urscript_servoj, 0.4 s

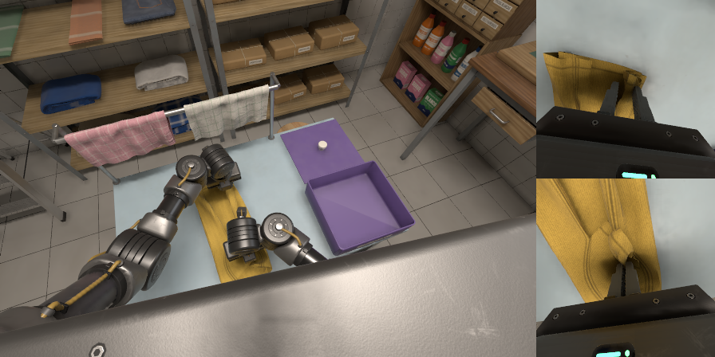R joints 1 -4 -38 95 -49 -96 78, 308 12 24, 8 1 -100, 16 -99 0, 4. L joints 29 -3 -32 62 -33 -78 73, 551 48 25, 18 2 -98, 15 -99 1, 26. Torso joints 929. Base. Head -12 60. Camera 115 -14 788, 49 -10 -87, -21 -98 0
servoj([0.0261, -0.0718, -0.6698, 1.6502, -0.8551, -1.6776, 1.3627]) # right
rq_move(247) # right
servoj([0.5024, -0.0563, -0.5670, 1.0879, -0.5735, -1.3694, 1.2718]) # left
rq_move(196) # left
set_torso([0.929])
set_base([0.000, 0.000, 0.0000])
set_head([-0.2093, 1.0467])

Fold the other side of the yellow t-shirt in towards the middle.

servoj([0.0265, -0.0716, -0.6703, 1.6494, -0.8545, -1.6769, 1.3638]) # right
rq_move(252) # right
servoj([0.4710, -0.0266, -0.5236, 1.1431, -0.6056, -1.3877, 1.2589]) # left
set_base([0.000, 0.000, -0.0001])
set_head([-0.2115, 1.0458])
